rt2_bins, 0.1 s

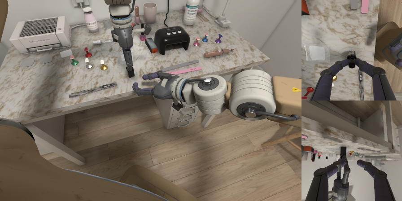R 386 216 66, 19 88 -43, -98 21 -1, 27, tips 0 -23 146, 0 21 146. L 445 307 56, -1 0 -100, -70 -71 1, 10, tips 0 15 146, 0 -12 146. Camera 113 36 409, 52 27 -81, 47 -88 0

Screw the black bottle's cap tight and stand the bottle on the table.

0 128 127 129 128 128 128 194 128 128 128 128 128 128 128 128 127 128 128 128 255 128 129 128 128 128 128
